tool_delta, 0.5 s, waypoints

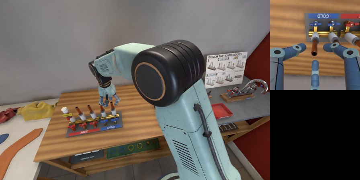R -148 509 402, 3 100 1, -95 2 33, 44, tips 0 -31 146, 25 15 146, -26 15 146. Base. Head -11 45. Camera 1561, 0 71 71, 100 0 0

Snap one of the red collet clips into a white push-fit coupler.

R458427489500500501501t500500500i501501500m499500500 B500500500
